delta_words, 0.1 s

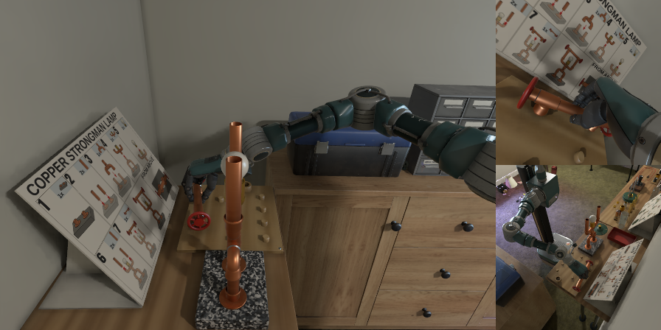R -131 459 678, -31 95 0, -95 -31 -2, 14, tips 11 25 126, 21 52 125, 3 54 126, -10 40 66, -21 39 60. Base. Camera 1327, 1 46 89, 100 -3 0

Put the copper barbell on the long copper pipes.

R up 17 near 1 tipaway 0 close 14t511547480i500495498m501493497r500500500l500500500 B500500500
